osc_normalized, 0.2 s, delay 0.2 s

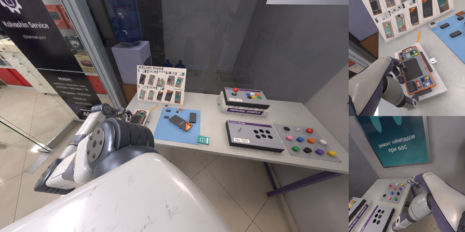R 529 -134 416, 58 58 -57, 73 -68 7, 96, tips 15 -12 123, 21 106 124, 4 106 125, -13 107 122, -28 104 102. L 119 685 62, 16 -18 -97, -61 -79 5, 51, tips 18 -8 122, 18 -92 125, 4 -56 109, -10 -40 66, -21 -39 60. Base. Head 57 46. Camera 93 68 672, 37 58 -72, 84 -54 0

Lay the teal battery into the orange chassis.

[0.000, 0.000, 0.000, 0.000, 0.000, 0.000, -1.00, 0.000, 0.000, 0.000, 0.000, 0.000, 0.000, 0.000, 0.000, 0.000, 0.000, 0.000, 0.000, 0.000, 0.000, 0.000, 0.000, 0.000, 0.000, 0.000, 0.000, 0.000, -1.00, -0.008, -0.002, -0.001, 0.000, 0.000, 0.000, 0.004, -0.027, -0.002, 0.000, 0.000, 0.000, 0.000, 0.000, 0.000, 0.000, 0.000, 0.000, 0.000, 0.000]
